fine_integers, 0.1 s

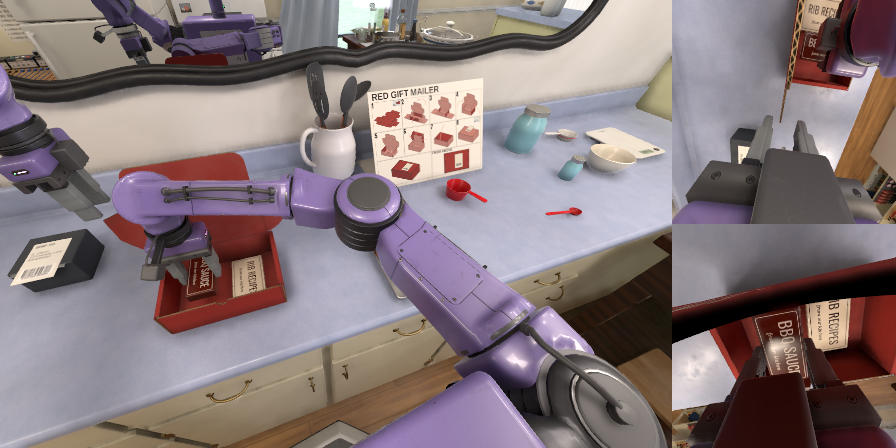R 520 103 83, -1 -1 -100, -13 -99 1, 55. L 615 219 242, 1 -7 -100, -99 16 -2, 32. Base. Camera 123 -32 554, 63 -29 -72, -42 -91 0
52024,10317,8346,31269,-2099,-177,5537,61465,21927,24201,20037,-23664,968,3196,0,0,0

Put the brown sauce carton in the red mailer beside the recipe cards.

52144,10480,3403,31356,-2051,-84,4214,61472,21787,24219,20038,-23667,954,3196,2,0,-2
